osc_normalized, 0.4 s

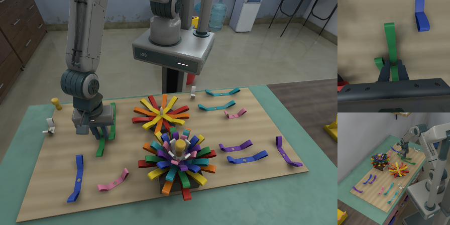R 611 -9 32, 0 0 -100, 52 -85 0, 17. Base. Camera 866 318 545, -64 -22 -74, -36 93 4

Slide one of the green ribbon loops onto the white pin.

[-0.269, 0.273, 0.258, 0.001, -0.003, 0.098, 0.76, 0.000, 0.000, 0.000]
